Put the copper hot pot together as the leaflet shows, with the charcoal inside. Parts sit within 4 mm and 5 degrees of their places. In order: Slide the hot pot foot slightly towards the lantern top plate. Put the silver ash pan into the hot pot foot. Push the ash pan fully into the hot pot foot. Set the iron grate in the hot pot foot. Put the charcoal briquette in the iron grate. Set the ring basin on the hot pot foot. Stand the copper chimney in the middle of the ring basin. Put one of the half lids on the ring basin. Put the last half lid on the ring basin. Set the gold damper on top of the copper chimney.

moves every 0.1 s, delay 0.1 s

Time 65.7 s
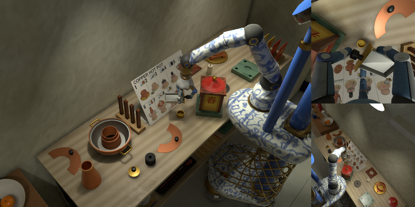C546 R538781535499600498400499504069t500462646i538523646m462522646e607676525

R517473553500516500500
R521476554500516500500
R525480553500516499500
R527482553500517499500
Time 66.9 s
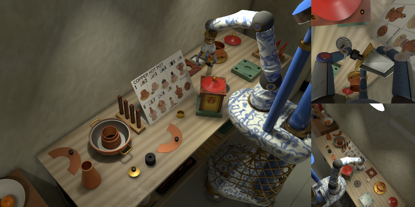C546 R576772595500600497426502568069t500462646i538523646m462523646e621669542

R542524539501516499500
R541524539501517500500
R541523539501517500500
R542523540500517499500
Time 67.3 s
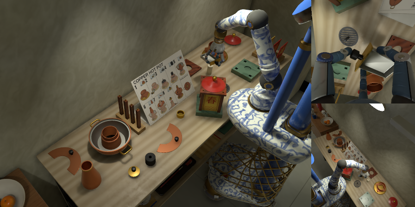C546 R596784613500600497448502585069t500462646i538523646m462523646e618673551

R540525539500517499500
R538529539501517499500
R532535537501517499500
R525541534501516499500
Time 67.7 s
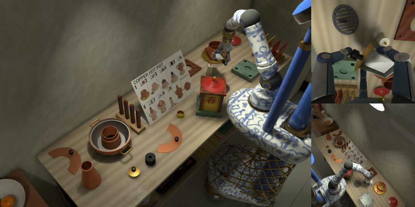C546 R613795630500600496471504596069t500462646i538523646m462523646e615680566

R516546530501513500500e490536538
R509545525501510500500
R503536516501506500500
R500524509501503500500
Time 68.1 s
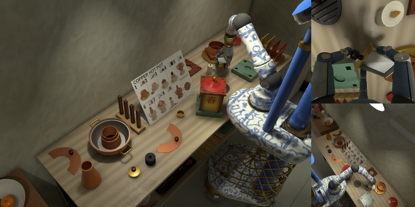C546 R620814641501600496488504599069t500462646i538523646m462523646e612695583

R498512503
R499503501
R499499500
R499499500501500500500
